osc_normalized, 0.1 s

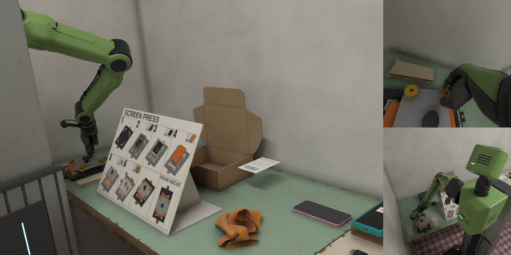R 271 -490 50, 0 -1 -100, 81 -59 0, 23, tips 15 28 124, 24 65 125, 6 67 125, -10 41 58. Base. Camera -1096 345 528, 66 -70 -26, -74 -66 -10

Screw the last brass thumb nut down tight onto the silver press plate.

[0.000, 0.003, -0.002, 0.009, -0.006, 0.177, 0.56, 0.000, 0.020, 0.000, -0.006, 0.019, -0.004, -0.004, 0.020, -0.006, 0.000, 0.000, 0.000, 0.000, 0.000, 0.000]
